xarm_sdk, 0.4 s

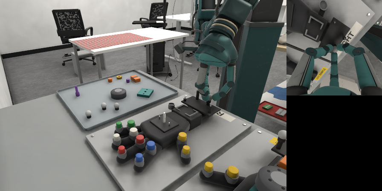R 93 362 83, 0 0 -100, -73 -69 0, 13, tips 0 -13 153, 14 8 153, -13 8 153. Base. Camera 211 845 332, 12 -88 -47, -99 -12 -3
arm.set_servo_cartesian([92.7, 361.6, 83.1, -180.0, 0.0, -46.7])
arm.set_gripper_position(76)
arm.move_thumb(0.0, -13.0, 153.1)
arm.move_index(14.3, 8.3, 152.9)
arm.move_middle(-13.2, 7.6, 152.7)
base.move(0.0, 0.0, 0.0)

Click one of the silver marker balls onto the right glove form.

arm.set_servo_cartesian([92.8, 361.1, 79.1, -180.0, 0.0, -46.7])
arm.set_gripper_position(147)
arm.move_thumb(0.0, 15.9, 133.2)
arm.move_index(-22.3, -12.7, 122.7)
arm.move_middle(21.0, -12.4, 123.0)
